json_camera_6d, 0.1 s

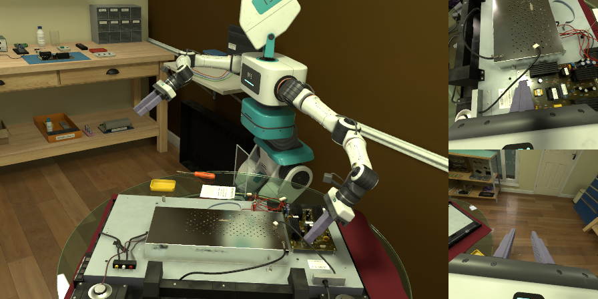R -366 -164 1790, -75 65 -14, -48 -39 79, 44. L 265 277 1303, -55 76 35, 0 -42 91, 0. Base. Camera 888, 6 -91 -42
{"right": {"position": [-0.366, -0.164, 1.790], "rotation": [-0.455, -0.656, -0.602, -0.479, -0.390, 0.787], "gripper": 0.044}, "left": {"position": [0.265, 0.277, 1.303], "rotation": [-0.832, -0.503, -0.234, -0.004, -0.417, 0.909], "gripper": 0.000}, "base": [0.000, 0.000, 0.000]}

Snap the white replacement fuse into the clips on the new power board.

{"right": {"position": [-0.366, -0.164, 1.789], "rotation": [-0.455, -0.656, -0.602, -0.479, -0.389, 0.787], "gripper": 0.044}, "left": {"position": [0.265, 0.281, 1.305], "rotation": [-0.833, -0.500, -0.235, -0.004, -0.418, 0.908], "gripper": 0.000}, "base": [0.000, 0.000, 0.000]}
